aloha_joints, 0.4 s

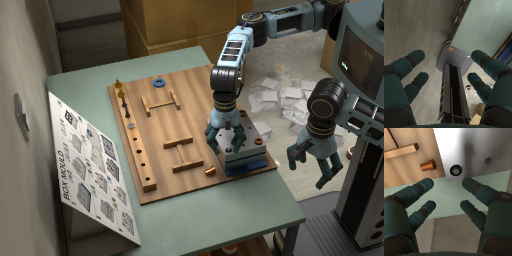R joints 87 8 -82 66 -93 88 70, 539 27 131, 3 14 -99, -98 21 0, 37, tips 19 -27 131, 19 26 132, -19 26 131, -19 -27 131. L joints 110 66 -89 111 -75 105 -20, 420 279 246, -1 0 -100, 39 -92 0, 61, tips 19 39 131, 19 -39 131, -19 -38 131, -19 38 131. Torso joints 727. Base. Camera 875 857 1037, -20 -70 -68, -95 31 -4
[1.924, 1.148, -1.558, 1.938, -1.305, 1.830, -0.347, 0.55, 0.019, 0.039, 0.131, 0.019, -0.039, 0.131, -0.019, -0.038, 0.131, -0.019, 0.038, 0.131, 1.520, 0.139, -1.439, 1.158, -1.618, 1.530, 1.228, 0.33, 0.019, -0.027, 0.131, 0.019, 0.026, 0.132, -0.019, 0.026, 0.131, -0.019, -0.027, 0.131, 0.727, 0.000, 0.000, 0.000]

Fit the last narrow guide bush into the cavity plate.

[1.924, 1.148, -1.558, 1.938, -1.305, 1.830, -0.347, 0.55, 0.019, 0.039, 0.131, 0.019, -0.039, 0.131, -0.019, -0.038, 0.131, -0.019, 0.038, 0.131, 1.529, 0.046, -1.480, 0.991, -1.708, 1.508, 1.985, 0.33, 0.019, -0.027, 0.131, 0.019, 0.027, 0.131, -0.019, 0.027, 0.131, -0.019, -0.027, 0.131, 0.727, 0.000, 0.000, 0.000]
